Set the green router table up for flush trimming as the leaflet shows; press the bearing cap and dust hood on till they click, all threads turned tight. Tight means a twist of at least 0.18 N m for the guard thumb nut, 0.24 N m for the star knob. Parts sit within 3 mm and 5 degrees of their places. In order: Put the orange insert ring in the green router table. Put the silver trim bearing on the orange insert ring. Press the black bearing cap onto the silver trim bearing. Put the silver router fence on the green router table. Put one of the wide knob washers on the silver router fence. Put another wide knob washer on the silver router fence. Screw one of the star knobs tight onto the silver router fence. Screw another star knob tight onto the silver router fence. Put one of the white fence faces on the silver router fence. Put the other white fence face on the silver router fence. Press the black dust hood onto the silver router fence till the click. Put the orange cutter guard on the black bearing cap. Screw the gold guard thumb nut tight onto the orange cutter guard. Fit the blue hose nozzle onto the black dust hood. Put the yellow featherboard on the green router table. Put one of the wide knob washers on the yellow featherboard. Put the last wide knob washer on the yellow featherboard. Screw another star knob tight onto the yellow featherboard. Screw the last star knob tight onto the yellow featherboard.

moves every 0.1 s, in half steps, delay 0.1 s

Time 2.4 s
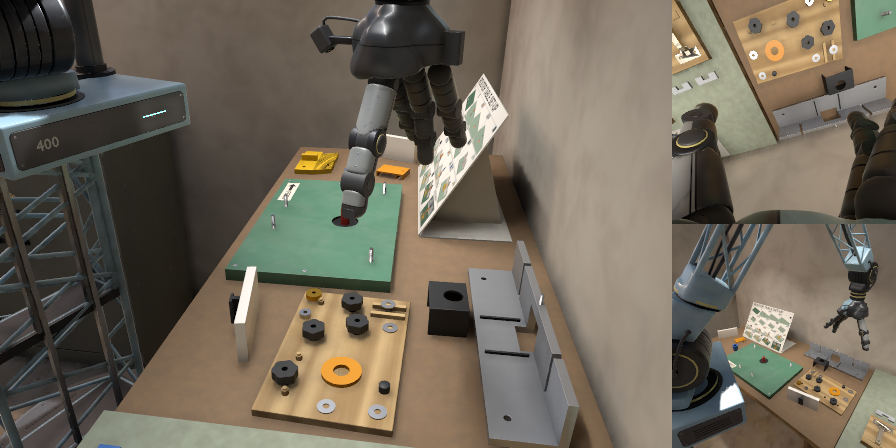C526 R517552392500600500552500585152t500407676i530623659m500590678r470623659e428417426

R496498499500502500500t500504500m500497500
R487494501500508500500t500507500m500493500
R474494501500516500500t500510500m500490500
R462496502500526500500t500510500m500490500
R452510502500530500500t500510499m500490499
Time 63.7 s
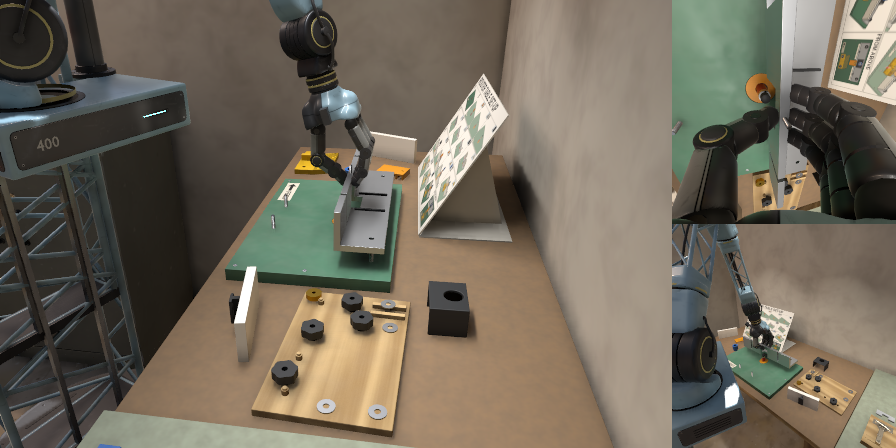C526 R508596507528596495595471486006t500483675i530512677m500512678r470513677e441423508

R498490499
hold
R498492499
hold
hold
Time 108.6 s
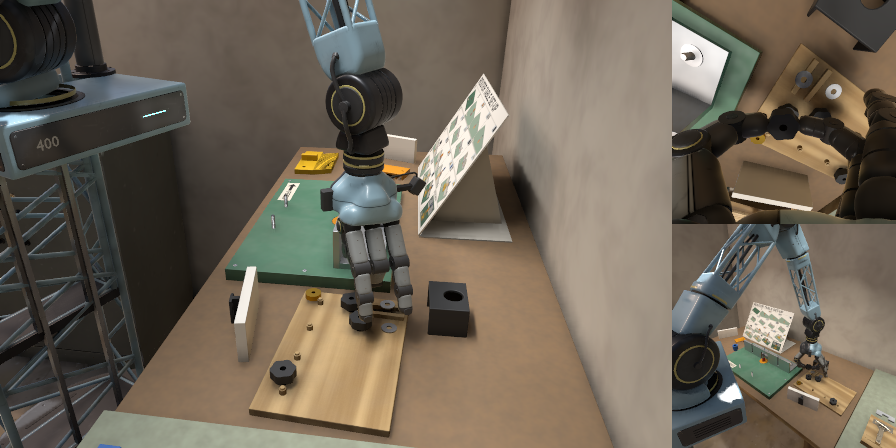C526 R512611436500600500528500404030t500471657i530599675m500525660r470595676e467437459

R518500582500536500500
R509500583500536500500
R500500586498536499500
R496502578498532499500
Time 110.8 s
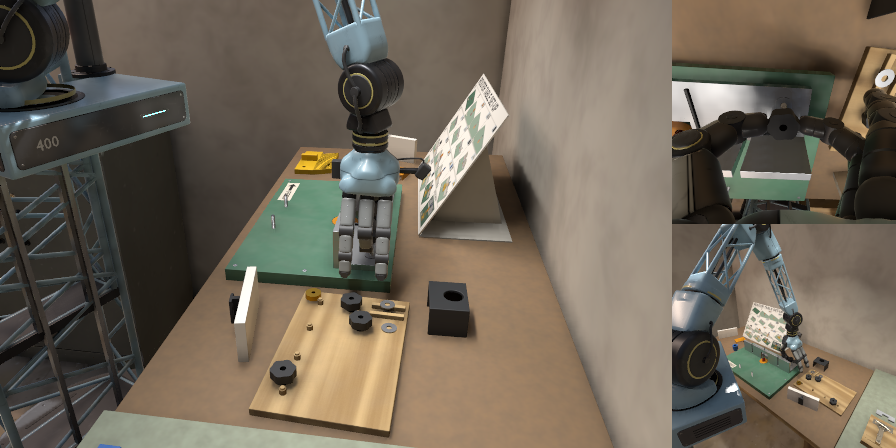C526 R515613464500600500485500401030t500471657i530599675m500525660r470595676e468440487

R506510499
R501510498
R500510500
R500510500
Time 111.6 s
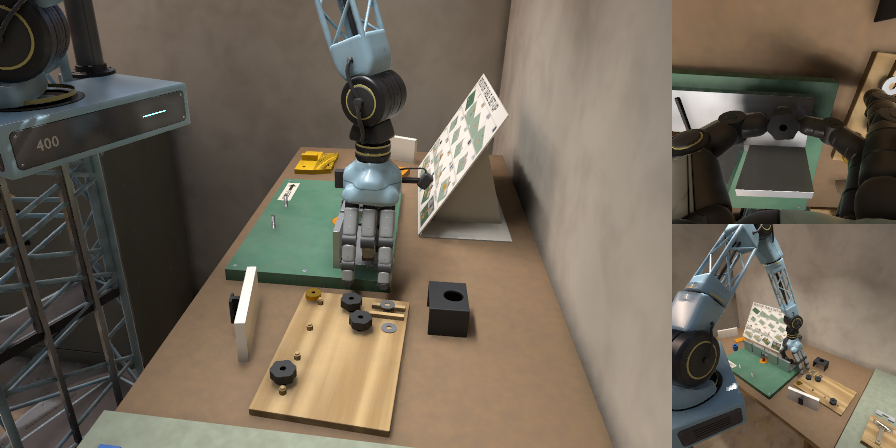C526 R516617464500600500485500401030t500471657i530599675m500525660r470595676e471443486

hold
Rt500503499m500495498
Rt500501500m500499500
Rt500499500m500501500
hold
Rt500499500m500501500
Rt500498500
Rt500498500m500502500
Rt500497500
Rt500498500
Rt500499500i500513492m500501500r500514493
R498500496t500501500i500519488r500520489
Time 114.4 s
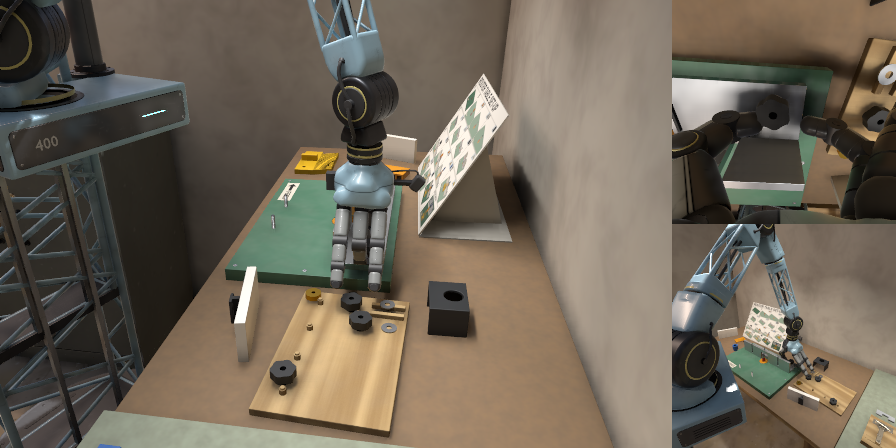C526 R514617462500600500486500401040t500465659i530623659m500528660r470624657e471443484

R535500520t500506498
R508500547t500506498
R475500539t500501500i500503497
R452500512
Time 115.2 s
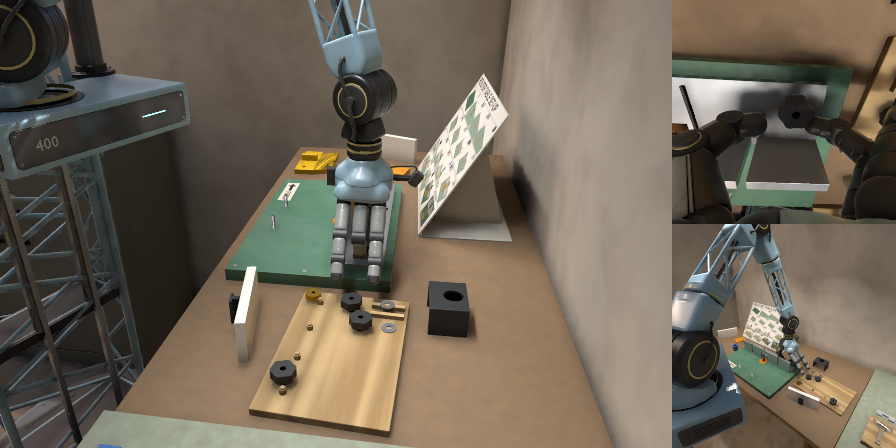C526 R512617468500600499485499401039t500469658i530622659m500531661r470624657e469442488

R524500463
R547500489m500501500
R564500487
R555502488
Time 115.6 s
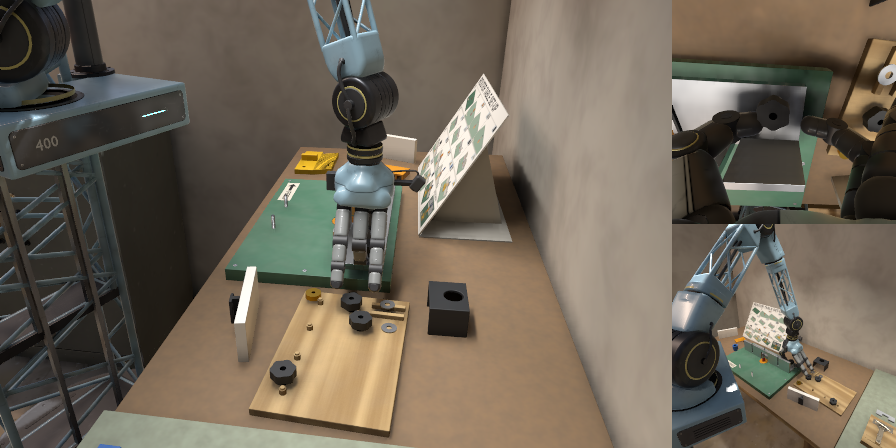C526 R514617462500600500486500401041t500465659i530622659m500529660r470624657e471443484

R535500520t500506498
R508500547
R475500539t500502500
R452500512t500500501
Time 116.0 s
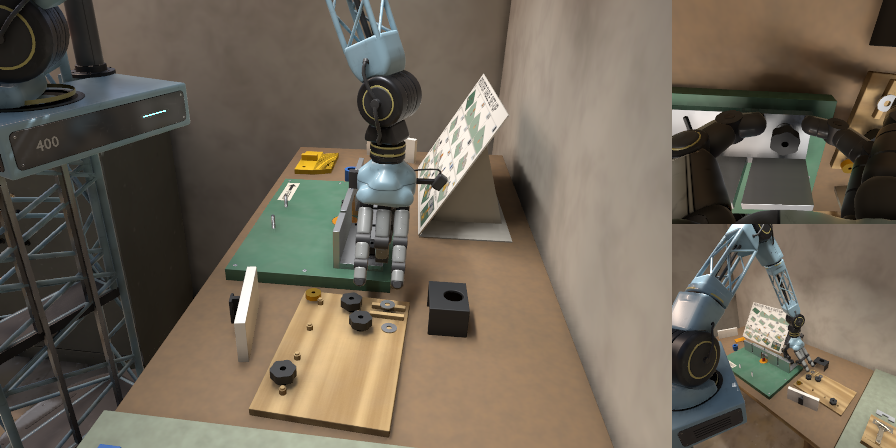C526 R522617466500600500485500401037t500469657i530622659m500530660r470624657e473446489

R440500511m500497499
R447500509t500499500m500495499
R465500473m500494499
R493500448m500497500
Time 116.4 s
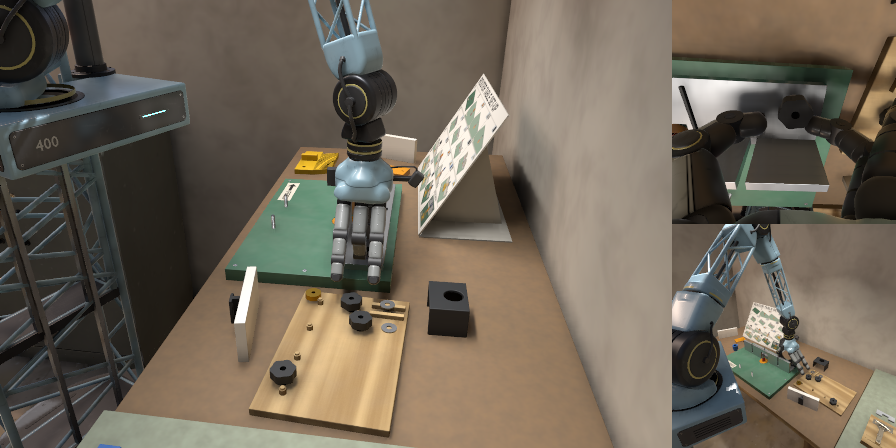C526 R512617468500600499485499401039t500469658i530622659m500531660r470624657e470442488

R524500463
R547500489m500501500
R563500484
R555502488t500505499
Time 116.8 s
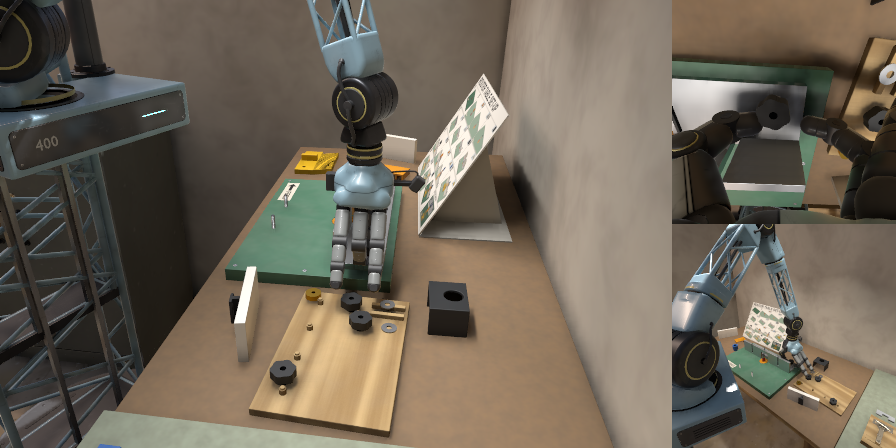C526 R514617462500600500485500401041t500465659i530622659m500528660r470624657e471443484

R535500520t500506498
R508500550t500506498
R475500539t500502500
R452500512t500500501
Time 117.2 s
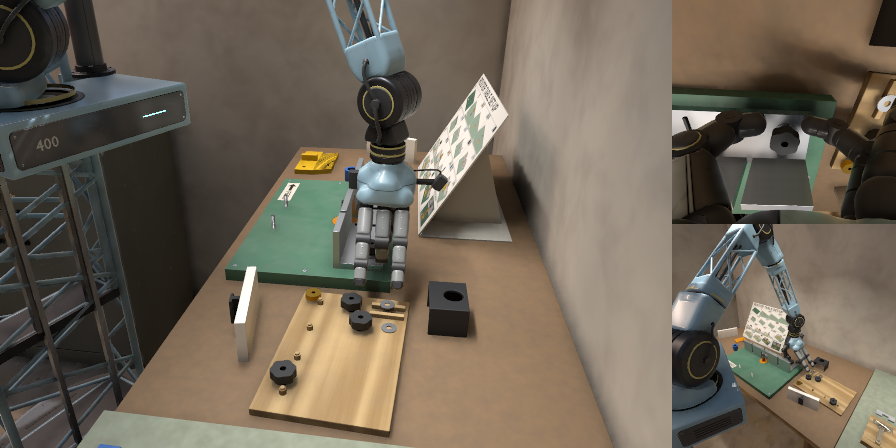C526 R522618466500600500485500401037t500469657i530622659m500529660r470624657e473446489

R440500511
R447500509t500499500m500495499
R465500473
R491500447
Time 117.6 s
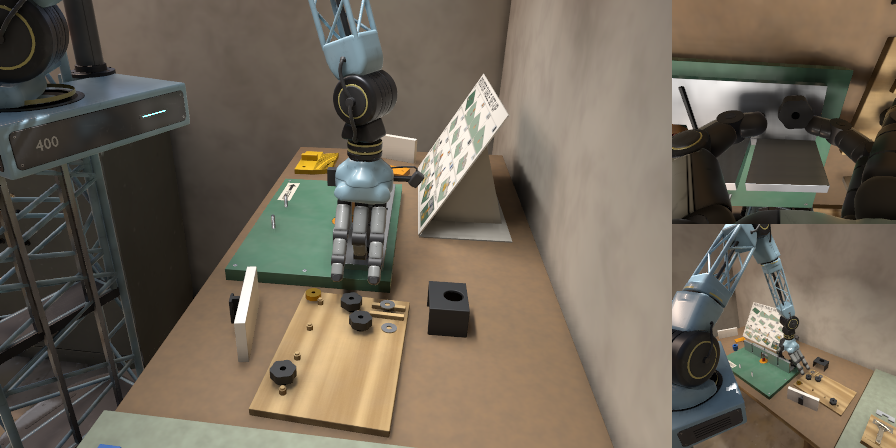C526 R512618468500600500485500401039t500469658i530622659m500531661r470624657e470442488

R524500463m500499500
R547500489m500501500e514520515
R563500484
R555502488t500505499
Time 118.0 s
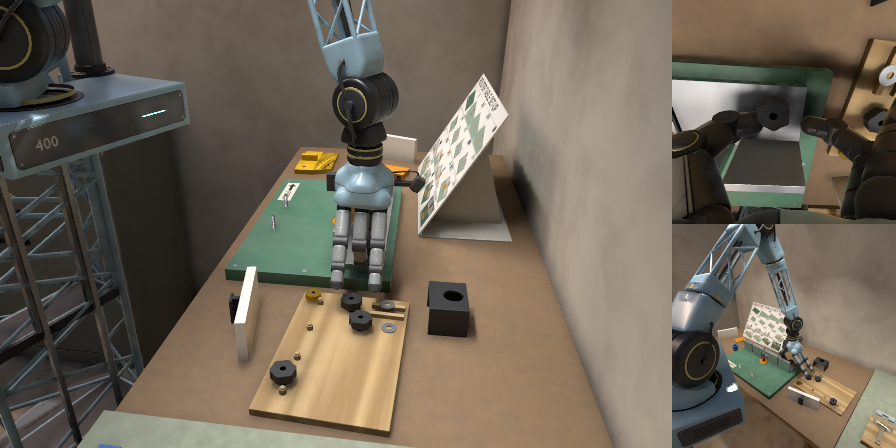C526 R514617462500600500485500401041t500465659i530622659m500529660r470624657e471443484

R535500520t500506498
R507500549t500506498
R475500539t500501500
R452500512
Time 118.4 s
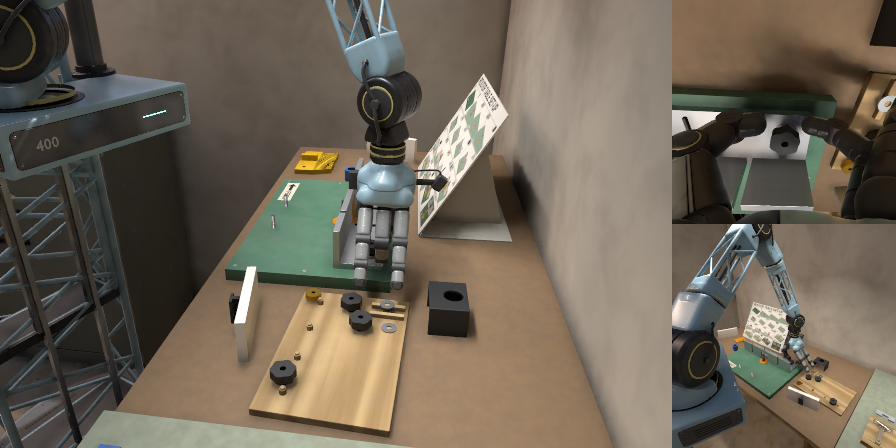C526 R522618466500600500485500401037t500469657i530622659m500530660r470624657e473446490

R440500511m500496499
R447500509
R467500474m500494499
R491500447m500498500
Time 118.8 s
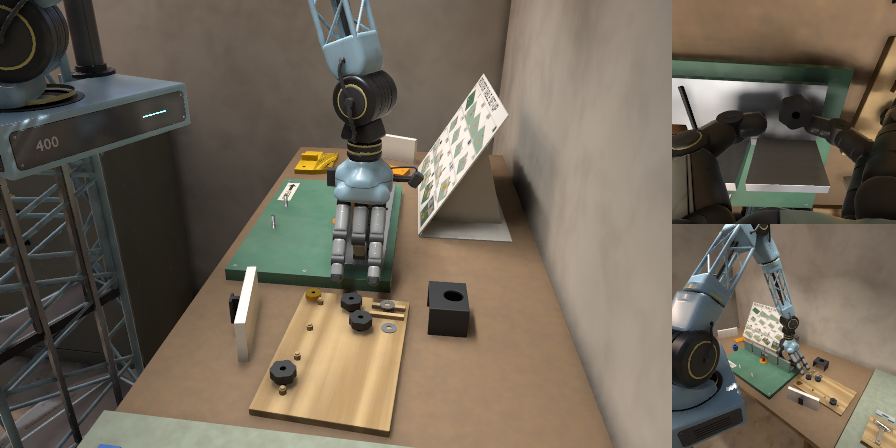C526 R512618468500600500485500401038t500469658i530622659m500531660r470624657e470442488

R524500463
R547500489m500501500
R564500487
R557502486
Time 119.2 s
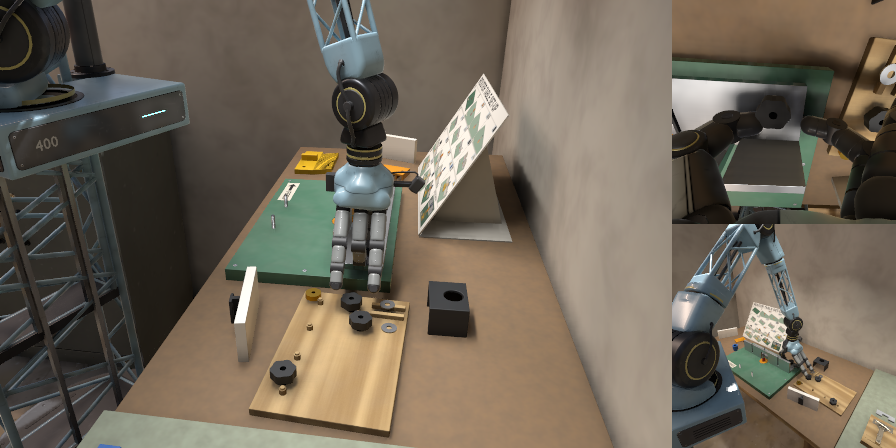C526 R514618462500600500486500401040t500465659i530622659m500529660r470624657e471443485

R535500520t500506498
R507498549
R475500539t500502499
R453500513t500499500
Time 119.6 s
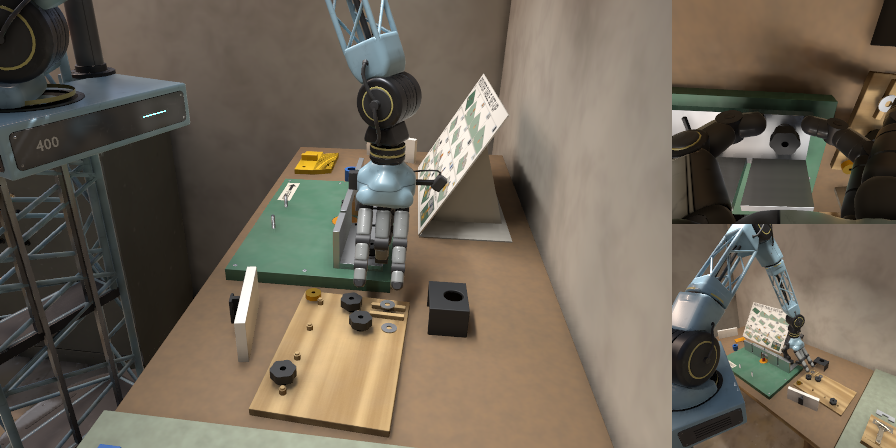C526 R522618466500600500485500401037t500469658i530622659m500529660r470624657e473446490

R440502511t500499500
R447500509m500495499
R465500473m500494499
R491500447m500497499
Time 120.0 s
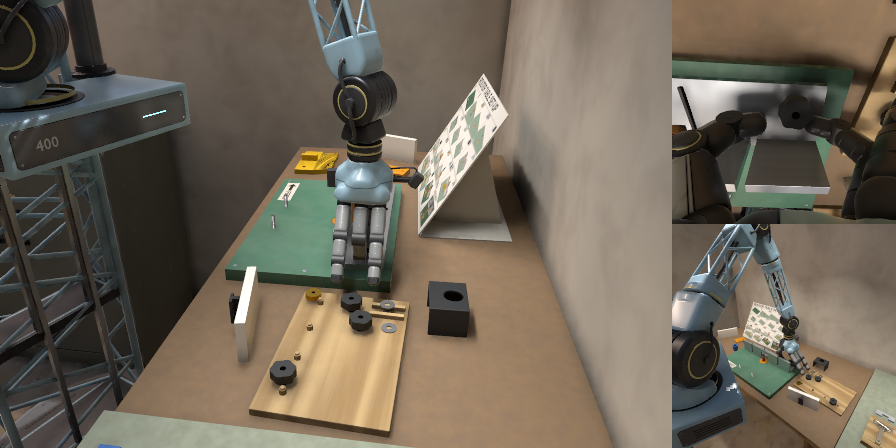C526 R512618468500600499485499401039t500469658i530622659m500531660r470624657e470442488

R524500463
R547500489m500501500
R565500485t500503500
R555502488t500505499
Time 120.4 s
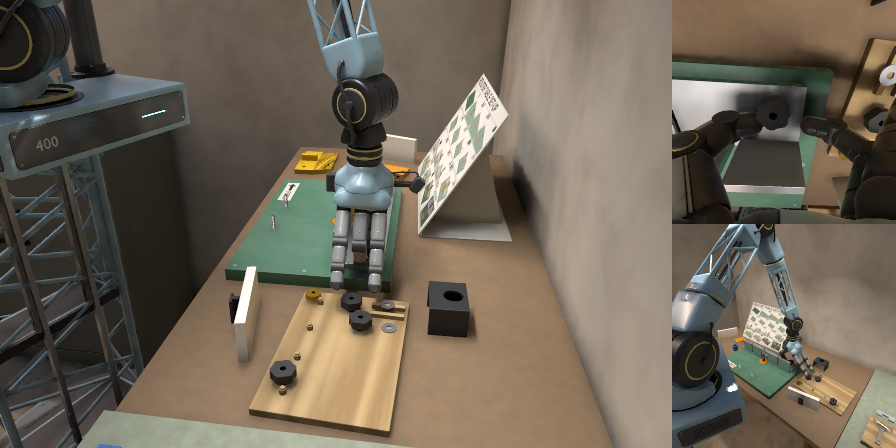C526 R514618462500600500486500401041t500464659i530622659m500528660r470624657e471443484

R535500520t500506499
R515500551t500506498
R505500541t500501499
hold
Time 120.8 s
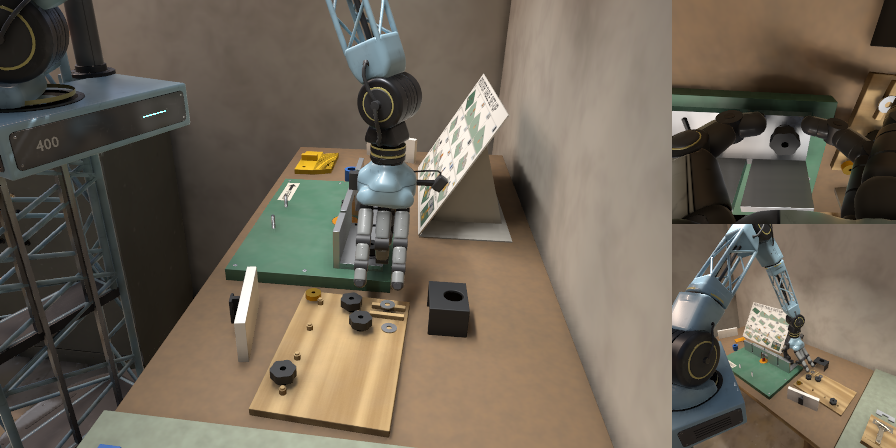C526 R523618466500600500485500401037t500469658i530622659m500529660r470624657e473446490

Rt500499500
R500500500t500499501
hold
R498500499
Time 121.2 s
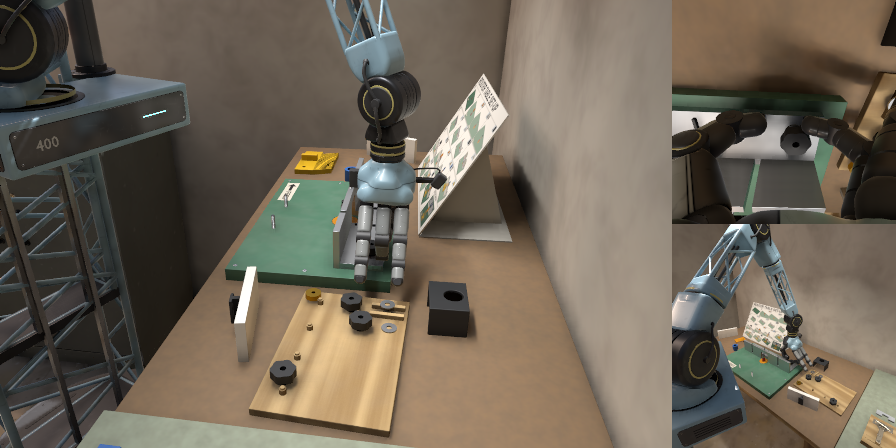C526 R523618467500600499485499401037t500469657i530622659m500530660r470624657e473446491

R481498499
R458498500
R444498506
R441500517m500495499
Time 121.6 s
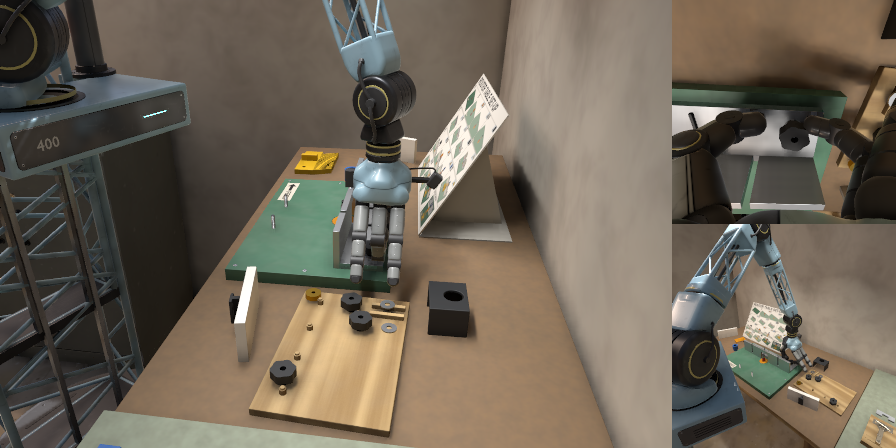C526 R519618467500600499485499401041t500469658i530622659m500533661r470624657e472445490

R457500494
R474500457m500494499
R508500451m500498500
R537500480m500500499
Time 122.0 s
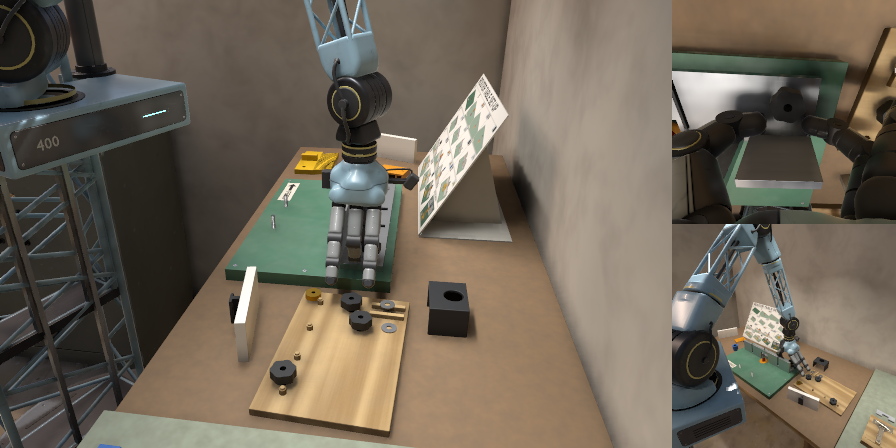C526 R510618464500600499485499401037t500468658i530622659m500529660r470624657e470442485

R557500492m500501500
R563502481t500504499
R546502501t500505498
R524500542t500506498
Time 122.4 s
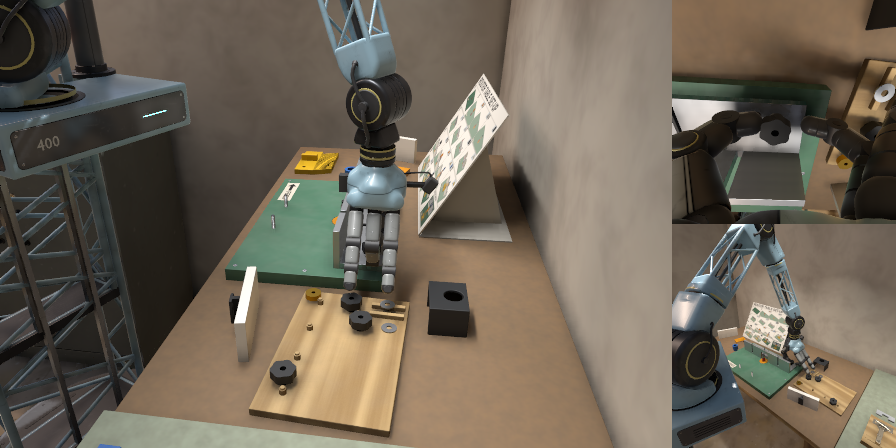C526 R520618461500600500485499401041t500465659i530622659m500529660r470624657e473445485

R491498550501500498500t500503499
R461500524t500501500
R444500506t500499500
R439500516m500496499
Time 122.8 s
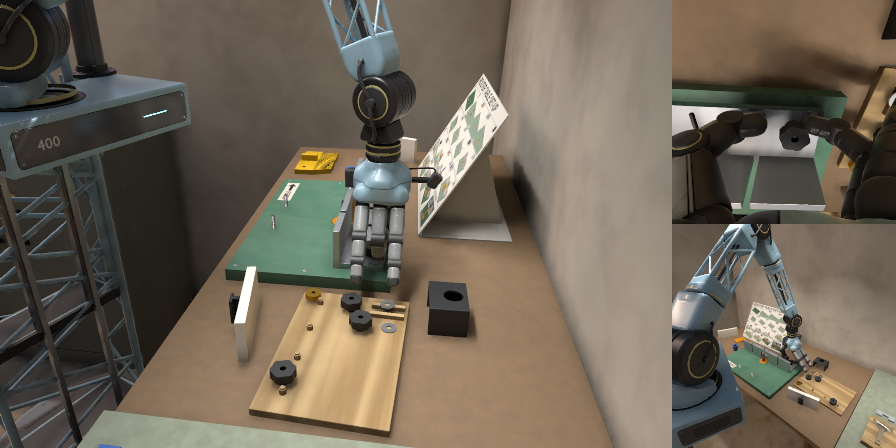C526 R520618467500600500485500401040t500470658i530622659m500533661r470624657e472445489

R457500494t500499500m500495498
R476500455m500494498
R506500450m500498499
R538500478m500500501
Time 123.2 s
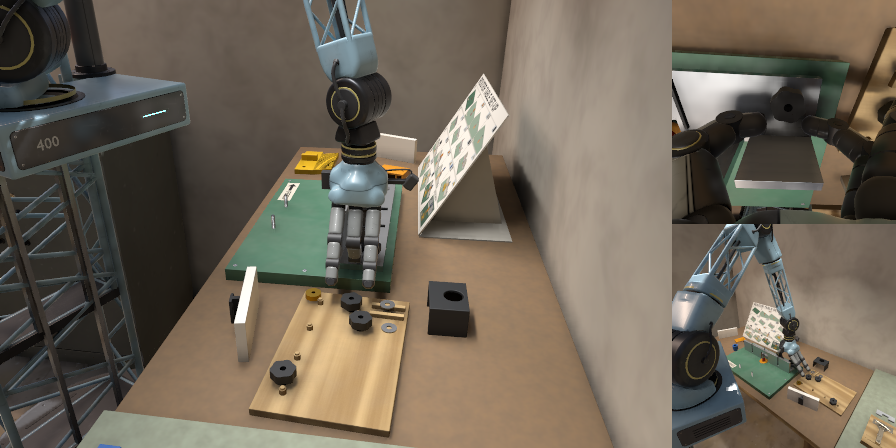C526 R510618464500600500485500401037t500469658i530622659m500529660r470624657e470442484

R559500490m500501501
R561500480
R545500503t500505499
R524500542t500506499
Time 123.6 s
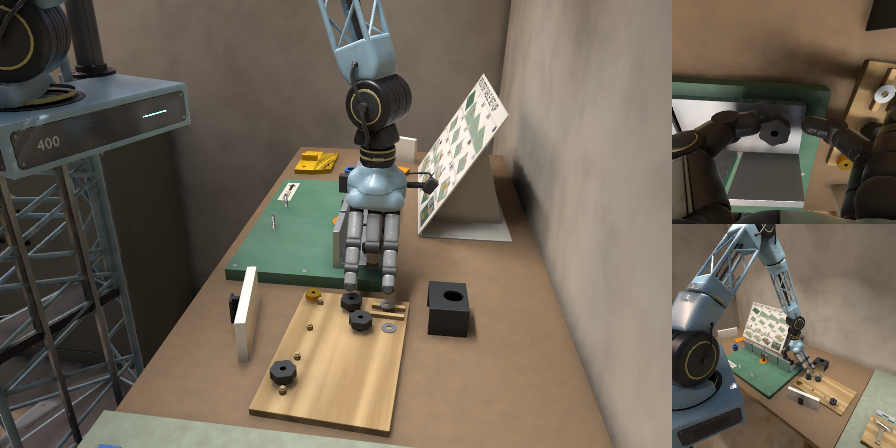C526 R520618461500600500485500401041t500464659i530622659m500529660r470624657e473445484

R491500550t500504499
R461500524t500501500
R443500508
R438500517t500499500
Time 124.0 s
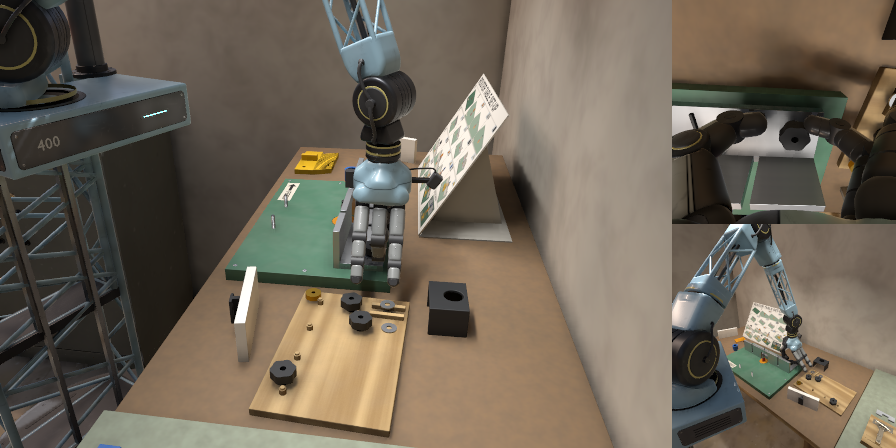C526 R520618467500600500485500401040t500469658i530622659m500533661r470624657e472445488

R458498507m500494498
R480500483500500500500m500493498
R511500471500488500500m500498499
R537500480500472500500
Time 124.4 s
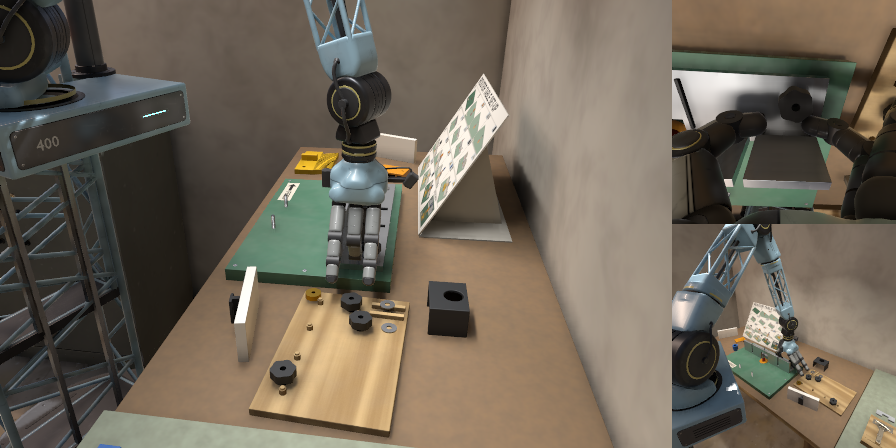C526 R511618467501600500485500401037t500469658i530622659m500529660r470624657e470442486

R536500491499452502500m500501500
R517500497499436502500
R503500500500452500500
R498500499501480498500
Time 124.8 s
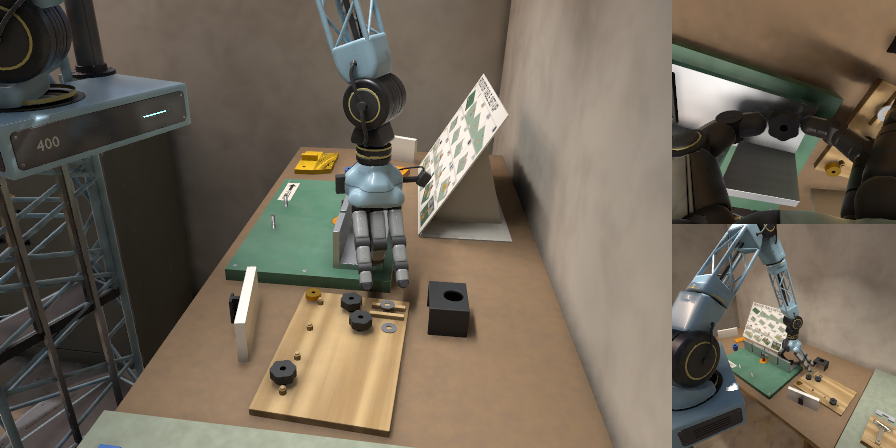C526 R517618465500600500518500402037t500469658i530623659m500529660r470624657e472443482

R499500502
hold
Rt500501500i500502498m500499500
Rt500505500m500496500
